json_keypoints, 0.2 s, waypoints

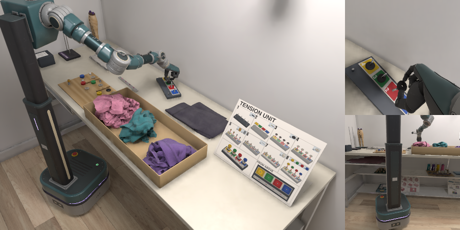R 513 -529 881, -1 0 -100, 87 -48 -1, 14, tips 17 27 106, 18 68 108, 6 45 63, -10 43 56, -22 42 51. Base. Camera -912 -1323 1827, 70 39 -60, 48 -87 0
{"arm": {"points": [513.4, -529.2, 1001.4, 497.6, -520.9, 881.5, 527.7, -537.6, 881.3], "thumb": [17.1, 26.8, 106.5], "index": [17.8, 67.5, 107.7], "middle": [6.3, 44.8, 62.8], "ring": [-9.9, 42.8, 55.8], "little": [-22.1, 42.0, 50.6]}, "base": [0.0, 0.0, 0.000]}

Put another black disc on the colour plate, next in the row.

{"arm": {"points": [513.8, -528.9, 998.0, 504.2, -524.6, 878.0, 521.9, -534.2, 877.9], "thumb": [17.8, 35.5, 102.9], "index": [18.3, 59.0, 104.4], "middle": [6.3, 44.9, 62.8], "ring": [-10.0, 43.1, 55.7], "little": [-21.7, 42.0, 50.5]}, "base": [0.0, 0.2, 0.001]}
